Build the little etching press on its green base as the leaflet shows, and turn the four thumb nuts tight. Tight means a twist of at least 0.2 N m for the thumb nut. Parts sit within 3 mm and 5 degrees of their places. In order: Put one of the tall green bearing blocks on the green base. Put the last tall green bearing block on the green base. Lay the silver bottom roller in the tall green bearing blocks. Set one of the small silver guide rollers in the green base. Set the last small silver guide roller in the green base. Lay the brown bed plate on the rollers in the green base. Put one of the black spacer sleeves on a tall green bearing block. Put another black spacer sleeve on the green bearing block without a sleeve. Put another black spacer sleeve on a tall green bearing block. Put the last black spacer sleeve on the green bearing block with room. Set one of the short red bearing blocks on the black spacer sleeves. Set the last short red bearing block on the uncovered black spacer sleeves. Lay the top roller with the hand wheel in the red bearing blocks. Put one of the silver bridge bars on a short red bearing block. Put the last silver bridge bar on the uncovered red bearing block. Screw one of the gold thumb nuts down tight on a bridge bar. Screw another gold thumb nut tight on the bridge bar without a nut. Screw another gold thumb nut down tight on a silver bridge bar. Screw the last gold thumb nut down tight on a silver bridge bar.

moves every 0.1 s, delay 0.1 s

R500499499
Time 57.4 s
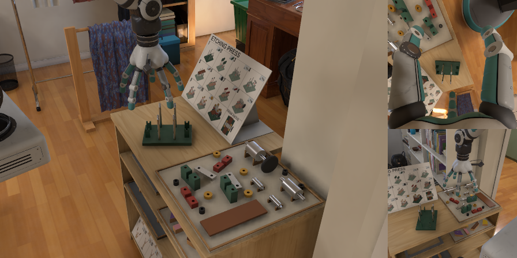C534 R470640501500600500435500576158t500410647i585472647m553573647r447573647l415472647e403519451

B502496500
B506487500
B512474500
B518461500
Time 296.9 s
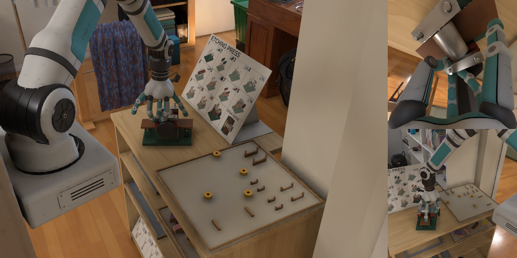C534 R469686542492600494502494400020t500481647i595469643m512514645r488513647l411471645e450549480

R498499499
R499499500
R501499501
R501499500
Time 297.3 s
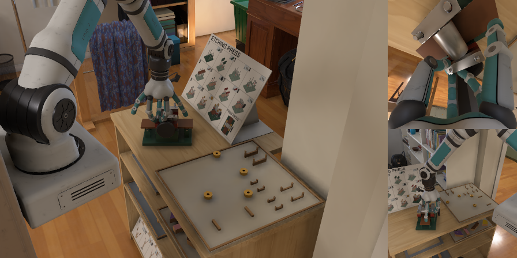C534 R469686542492599494502494400020t500482647i595469643m512514645r489514647l411471645e450549480

R501500499
R501501498
R500502498m502489496r501485493
hold
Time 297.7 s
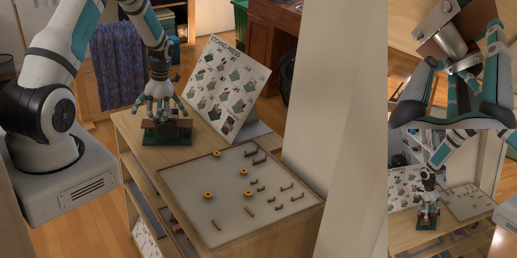C534 R469686542492600494502494400020t500482647i595469643m512514645r489514647l411471645e450550480

hold
hold
R501499499501501503500
R502497499501501506500
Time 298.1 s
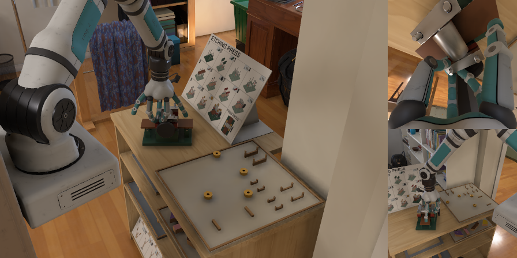C534 R469687542491599494502494400020t500482647i595469643m512514646r489514647l411471645e451550480

R502497499500501507500
R501497499500500506500
R501497499500500504500m501490496
hold
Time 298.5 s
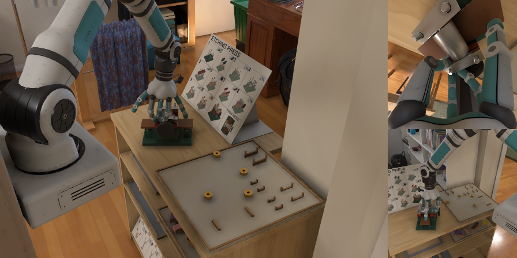C534 R469686542482598494502494400020t500482647i595469643m512514646r489514647l411471645e453551480

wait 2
R501498499
R502498499
R501498498
R500498497
R499498498m500490496r502485493
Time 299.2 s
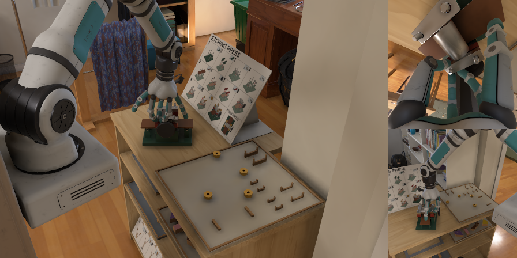C534 R469686542482598494502494400020t500482647i595469643m512514646r489514647l411471645e453551480

R498498499
R499498501
R501499501
R501499500
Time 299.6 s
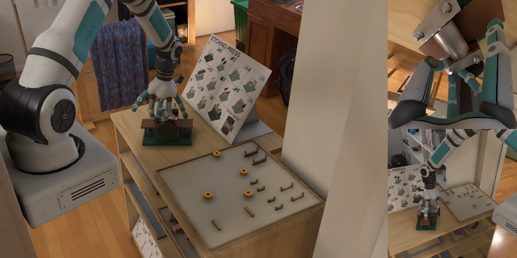C534 R469686543482598494502494400020t500482646i595469643m512515646r489514647l411471645e453551480

R501500499
R501501498
R500503499
hold
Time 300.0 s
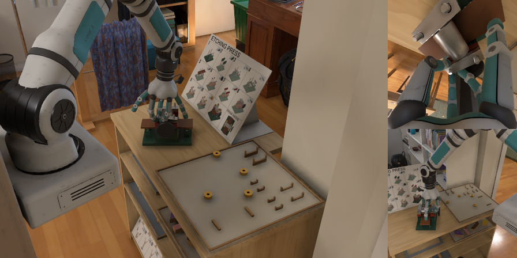C534 R469686543482598494502494400020t500482646i595469643m512514646r489514647l411471645e453551480

hold
R500499499m499490496r502485492
hold
hold
hold
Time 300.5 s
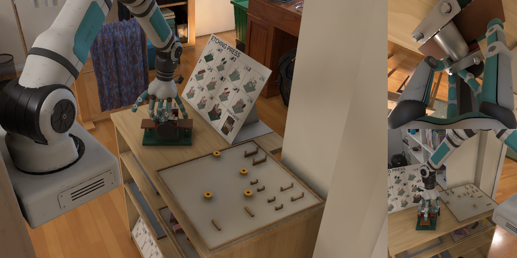C534 R469686543482598494502494400020t500482646i595469643m512515646r489514647l411471645e453551480

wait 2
R500499499500500498500
R499499499500500496500
R499499499501500495500
R499499499501500495500m498489495
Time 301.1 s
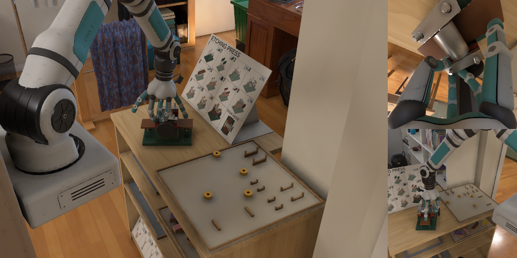C534 R469686543486599494502494400020t500482646i595469643m512515646r489514646l411471645e452550480

hold
hold
hold
hold
R501499499
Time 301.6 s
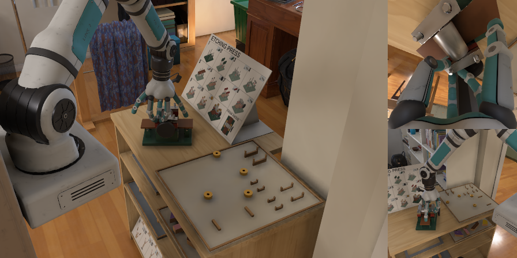C534 R469686543489599494502494400020t500482646i595469643m512515646r489514646l411471645e451550480

R501499498
R500499497
R499499497
R497498499
R498498500
R500499501m497490494r502485493
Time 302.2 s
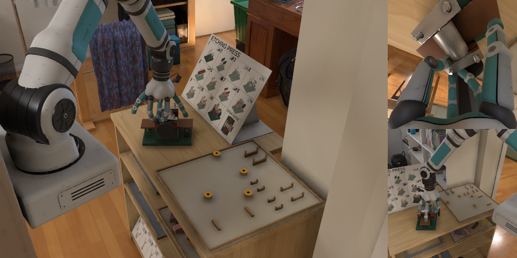C534 R469686542489599494502494400020t500482646i595469643m512514646r490514646l411471645e451550480

hold
R500499499
hold
R500500499
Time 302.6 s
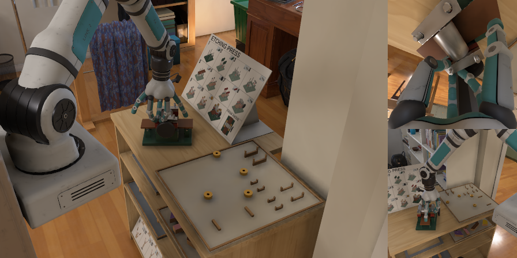C534 R469686543489599494502494400020t500482646i595469643m512515646r489514646l411471645e451550480

hold
R500500499
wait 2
Rt500509495m498495498r502492497
R499500500t500501500m500499500r500499500
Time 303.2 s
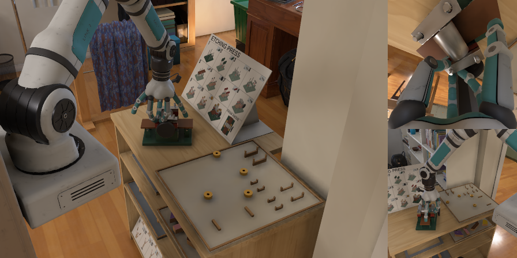C534 R469687543489599494502494400020t500482646i595469643m512515646r489514646l411471645e451550480

R497500500t500499500m501500500r499500500
R495500499m501500500r499500500
R493499499500500500500t500499499m500500499
R493498499t500499500m500501499r498500499
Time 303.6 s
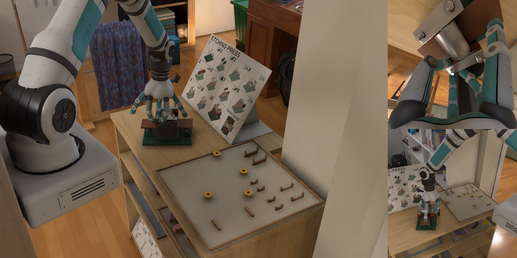C534 R468686543490599494502494400025t500481647i595469643m514516647r489517647l411471645e450550481

R494494498t500497500m500501499r498501499
R495488498t500498500m500501499
R496483498t500498500i501500499l498500499
R498480498t500499500i509497494m500501500r499502500l488496493
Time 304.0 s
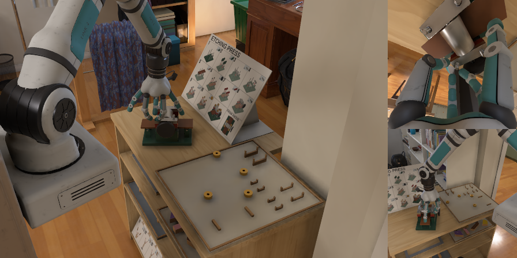C534 R465683543490599494502494400028t500478646i595469643m514518646r487517646l411471645e449548480

R499479499t500499500i510497493m500500501l484495490
R500481499i510497492l484495489
R500486499l488496491
R500492499i505498495l491497493
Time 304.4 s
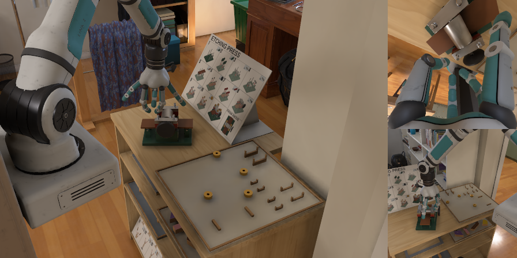C534 R465675543490599494502494400030t500477646i603467637m514518646r487519646l394466635e447543476

R500496499i505498496l494498495
Rl496499497
Ri505498496l498499498
Ri504499497
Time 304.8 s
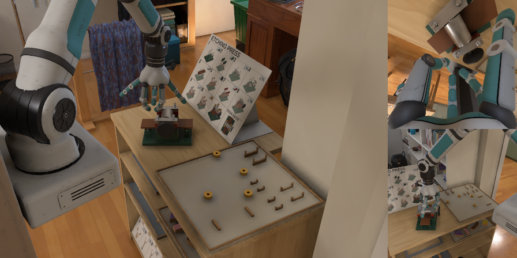C534 R465674543490599494502494400030t500477646i607465635m514518646r487519646l388464630e447543475

Rt500499500i503499497m500501500
Rt500490504i499501501m506508504r494508504l504501504
Rt500471507i490503507m518526507r482525507l512504510
Rt500448504i482506512m531542504r469543504l521507515
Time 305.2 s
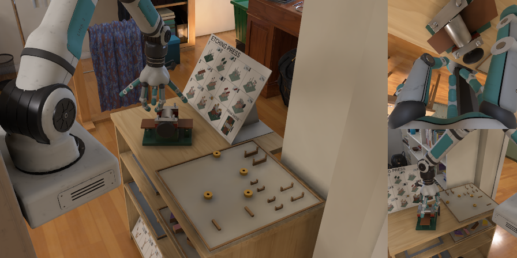C534 R465674543490599494502494400039t500472649i609465633m516522649r484522648l389464631e447543475

Rt500450498i479507512m533546496r467546497l523508514
Rt500461493m524533493r476533493l517506509
Rt500479494l509503504
hold
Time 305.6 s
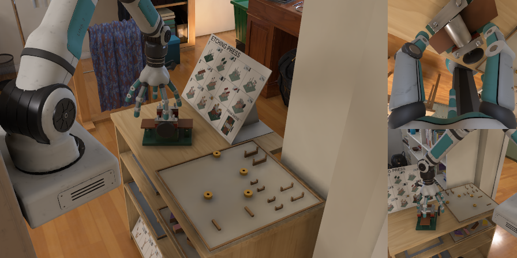C534 R465674543490599494502494400158t500413647i587472646m551570648r449570648l413472646e447543475

hold
Rr499501500
R501499498t500506500i497501500m499499500r501498500l502501500
R506500494500498500500t500511500i494502500m497496500r503495500l506502500
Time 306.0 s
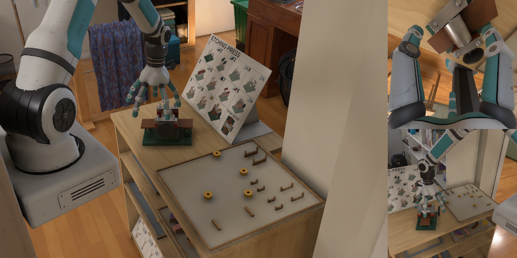C534 R465674543490599494502494400158t500411647i586472646m552572647r447573647l414472647e447543475

R514501490501495500500t500512500i492503500m495493500r506492500l508502500
R525503484502486500500t500510500i491503500m494492500r506492500l510503500
R534505478503475500500t500507500i490503500m494492500r506492500l510503500
R537506476504464501500t500505500i490503500m494491500r506492500l510503500
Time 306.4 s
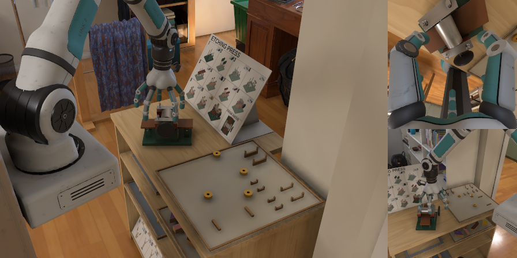C534 R473676538490599494517496401140t500424647i576476647m547564647r454564647l424475647e450543474

R537506476505458501500t500504500i489503500m494491500r507491500l510503500
R536507476505455500500t500504500i489504500m494491500r507491500l511504500
R536506476505455500500t500505500i489504500m494491500r507491500l511504500
R536506476504455500500t500507500i489504500m493491500r507491500l511504500
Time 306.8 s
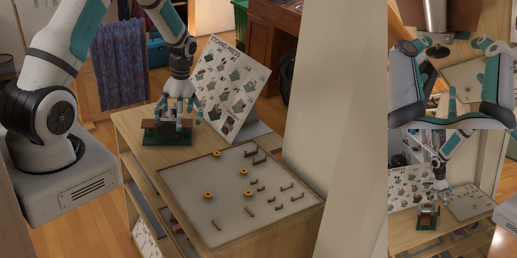C534 R491679527493600496576503435117t500430647i562480646m539553647r462552647l438480647e459543469

R537506476504455500500t500508500i489503500m493491500r507490500l511503500
R536506477504455499500t500508500i488503500m493491500r507490500l511503500
R536506477503455499500t500508500i488504500m493491500r507490500l511503500
R536506477503454499500t500508500i489504500m493491500r507490500l511504500
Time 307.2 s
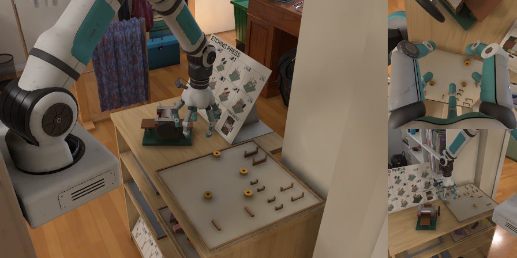C534 R504682519495600498599505488096t500439647i550483647m532544647r469543647l449483647e465543466

R537506476503454499500t500509500i489504500m493490500r507490500l511504500
R537506476503455499500t500510500i489504500m493490500r507490500l512504500
R537506477502455499500t500511500i489504500m493490500r507490500l512504500
R536506477502455498500t500511500i489504500m493490500r507490500l512504500
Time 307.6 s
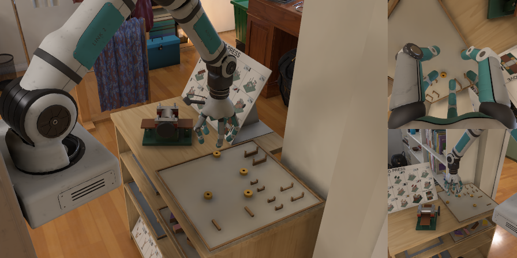C534 R520685509497600499585503553070t500450647i538488647m524533647r477531647l462488647e473546462

R536508476502455498500t500511500i488503500m493490500r507490500l512504500
R535511477501459498500t500511500i495501500m496495500r503495500l506502500
R532517479500469498500t500511500i495501500m496495500r503496500l506502500
R526521484500481499500t500511500i497501500
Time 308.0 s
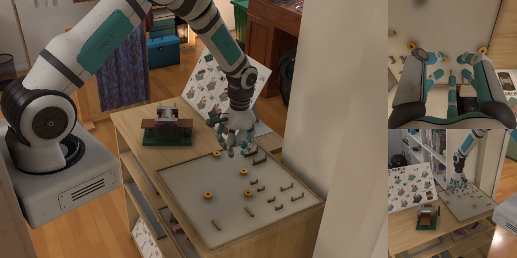C534 R536690500499600500539501592046t500463647i527491647m517523647r484522647l473491647e481550458

R514523490500491499500t500504499i498501499m498497499r502498499l503501499
R504520496t500505498i490503496m494492496r506492496l509503496
R499510499t500502500i499501500m500499500r500500499l500500499
Rt500502500i499501500m499498499r501498499l502501499
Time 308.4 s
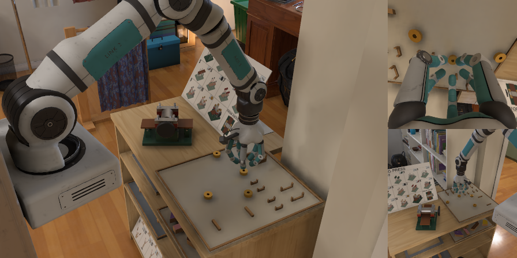C534 R541699497500600500527500596032t500472646i521493645m513518645r487517645l479493645e488557458

R499499499t500507498i493502497m495493496r504494497l508502497
Rt500500501i502499501m501502501r498502502l497499502
Rt500499500i501499501m501502501r499502501l498499501
Rt500499502i505498503m504506503r496505503l493498503
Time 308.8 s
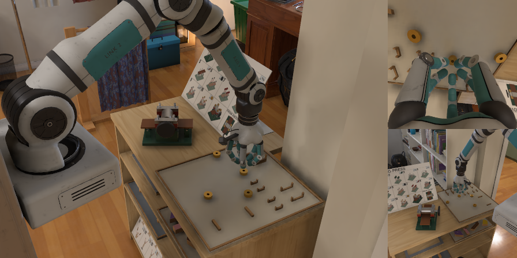C534 R541699497500600500527500596027t500475646i519494645m511516645r488516645l481494645e488558458

Rt500501500i503499501r498503501l497499501
hold
Rl499500500
hold
R500501499
R500505499
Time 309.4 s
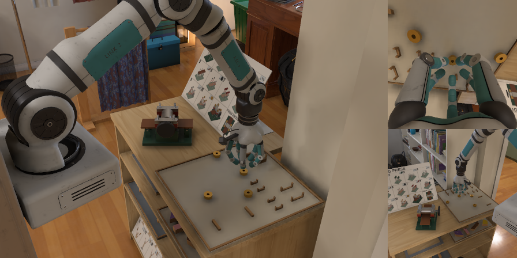C534 R541699497500600500527500596034t500475646i524492647m514520647r485520647l476492647e488558458

R500510499
R499516499
R499519499
R500517499501500500500
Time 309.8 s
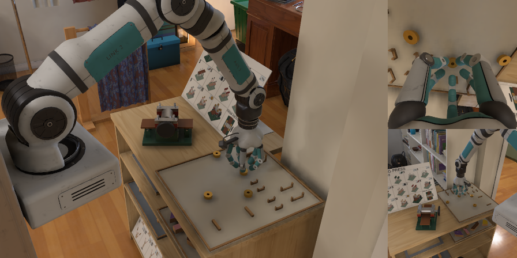C534 R541704497500600500527501596034t500475646i524492647m514520647r485520647l476492647e490562460

R500511499
R499505499
R500501499500500500500
R500499499
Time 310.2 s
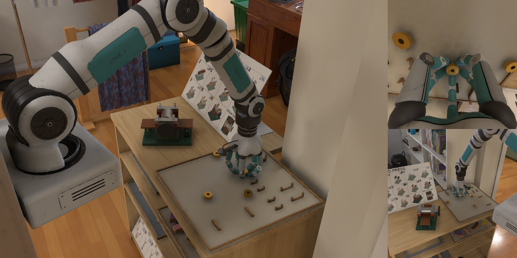C534 R541709497500600500527500596034t500475646i524492647m514520647r485520647l476492647e491565460

hold
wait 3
Rt500502500i498501500m498498500r502498500l503501500
Rt500504500i495502500m497496500r503496500l505501500
Rr503496500
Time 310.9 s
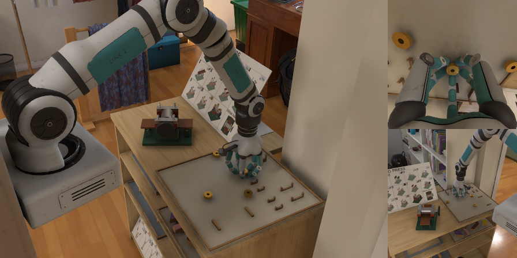C534 R541709497500600500527500596032t500476646i523492647m514519647r486519647l477493647e491565460

Rt500504500i495502500m497495500r503496500l505502500
Rt500504501i495502500m497495500r503495500l505502500
Rt500504501i497501500m500499500r503495500l501500500
Rt500503500i500500499m500500499r500499499l500500499
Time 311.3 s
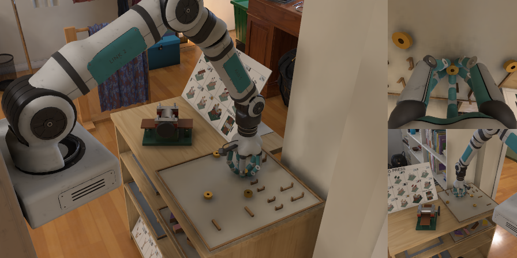C534 R541709497500600500527500596023t500481647i519494648m512516648r489515648l481494648e491565460

Rt500504497i492502495m494493495r505494495l508503495
Rt500509494i485505491m490486491r509488491l516506491
Rt500510493i483505490m488484490r511486490l518506490
R500497499i484505491m489486491l516506491
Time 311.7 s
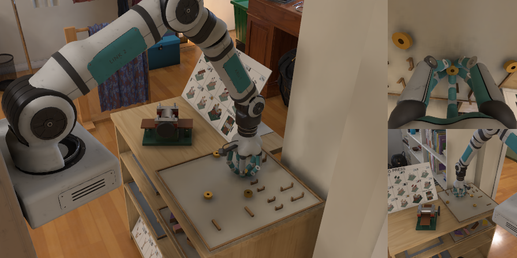C534 R541709497500600500527500596020t500482646i518495646m511515647r489514646l482494646e491565460

R500491499t500510495l516506491
R498484501500499500500r510486491
R492477504500496500500t500510495i484505491m488486490l517507491
R485473508500489500500
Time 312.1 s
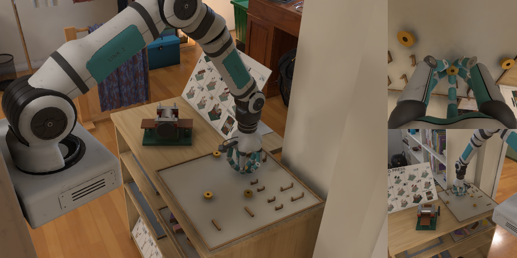C534 R540703497500600500525500597020t500482646i518495646m511515647r489514646l483494646e488560460

R476473514500477500500t500511494i483505491m488485490r511486490l517507490
R469477519500466500500l518507490
R466481521500460500500i482505490m487485489r512485489l518507489
R466483521500457500500
